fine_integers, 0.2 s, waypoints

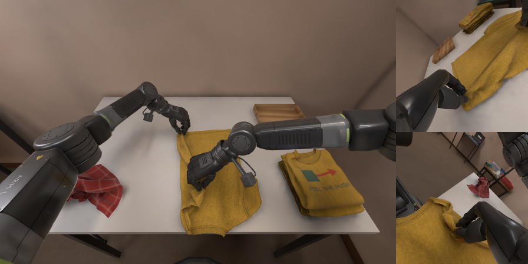R 361 -7 840, -1 3 -100, -18 98 3, 0, tips 15 38 125, 21 50 126, 5 49 125, -13 47 122, -28 49 109. L 622 70 820, 0 -8 -100, -6 99 -8, 0, tips 15 -39 125, 21 -54 126, 5 -52 127, -13 -47 122, -28 -49 109. Base. Head 0 42. Camera 112 0 1348, 69 0 -72, 0 -100 0
36140,-736,84010,2860,-31241,-457,0,1482,3814,12457,2148,5038,12569,478,4928,12477,-1273,4704,12208,-2793,4869,10918,62181,7026,82041,990,-31347,1265,0,1494,-3911,12534,2087,-5401,12605,550,-5154,12654,-1268,-4691,12185,-2782,-4871,10929,0,0,0,1,7320

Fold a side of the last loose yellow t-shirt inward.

36237,-2018,82810,3542,-31169,-872,0,2136,7969,10031,1820,2593,11353,511,3872,11864,-1270,4686,12201,-2792,4864,10918,62325,6481,81504,939,-31343,1445,0,2061,-8330,9954,1946,-2999,11407,493,-3689,11872,-1266,-4737,12180,-2776,-4866,10929,4,10,2,-28,7312
